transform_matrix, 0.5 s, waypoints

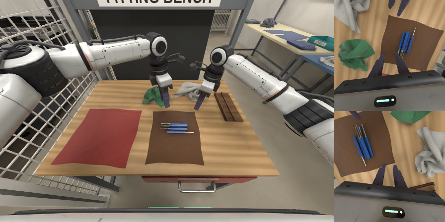R 558 -163 946, 2 11 -99, 90 -43 -3, 28. L 546 7 984, 1 -11 -99, -94 -35 3, 39. Base. Head 0 49. Camera 148 0 1368, 66 0 -75, 0 -100 0
right matrix: 0.426 0.904 0.023 0.558 0.897 -0.426 0.115 -0.163 0.114 -0.028 -0.993 0.946; gripper: 0.028
left matrix: 0.349 -0.937 0.013 0.546 -0.931 -0.348 -0.112 0.007 0.110 0.027 -0.994 0.984; gripper: 0.039
base: 0.000 0.000 0.000
head: -0.001 0.850

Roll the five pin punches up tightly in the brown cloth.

right matrix: 0.099 0.995 0.008 0.565 0.986 -0.099 0.137 -0.111 0.138 -0.006 -0.990 0.939
left matrix: 0.083 -0.997 0.005 0.563 -0.987 -0.083 -0.135 0.018 0.135 0.006 -0.991 0.947; gripper: 0.026
head: -0.001 0.849
